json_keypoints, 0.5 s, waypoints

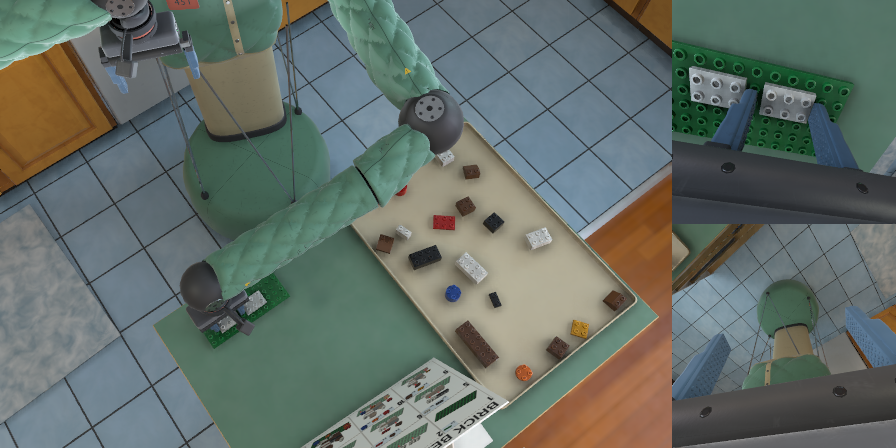R 490 -84 449, 0 0 -100, 0 -100 0, 110. L 787 -93 27, 0 1 -100, 39 -92 -1, 51. Camera 1204 79 1335, -40 7 -91, 22 97 -3
{"right": {"points": [489.3, -83.6, 569.4, 489.8, -18.5, 449.5, 489.8, -148.5, 449.4]}, "left": {"points": [788.0, -94.4, 147.2, 801.2, -125.5, 26.8, 773.7, -60.5, 27.6]}}

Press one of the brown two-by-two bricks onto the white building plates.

{"right": {"points": [489.1, -83.1, 569.4, 489.7, -18.0, 449.4, 489.7, -148.0, 449.3]}, "left": {"points": [772.0, -23.4, 184.6, 780.2, -57.0, 64.4, 763.5, 11.6, 64.8]}}
